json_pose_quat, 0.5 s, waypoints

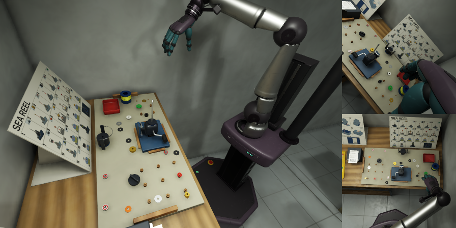R 292 -333 1204, 0 0 -100, 100 0 0, 96, tips 15 -12 123, 20 106 124, 4 93 125, -13 100 123, -28 102 104. Base. Camera 809 232 1484, -52 -57 -64, -79 61 9
{"arm": {"position": [0.292, -0.333, 1.204], "rotation": [0.000, -0.707, -0.707, 0.000], "gripper": 0.096, "thumb": [0.015, -0.012, 0.123], "index": [0.020, 0.106, 0.124], "middle": [0.004, 0.093, 0.125], "ring": [-0.013, 0.100, 0.123], "little": [-0.028, 0.102, 0.104]}, "base": [0.000, 0.000, 0.000]}

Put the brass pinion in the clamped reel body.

{"arm": {"gripper": 0.072, "index": [0.015, 0.106, 0.124], "middle": [0.007, 0.042, 0.077], "ring": [-0.010, 0.040, 0.070], "little": [-0.021, 0.038, 0.064]}}
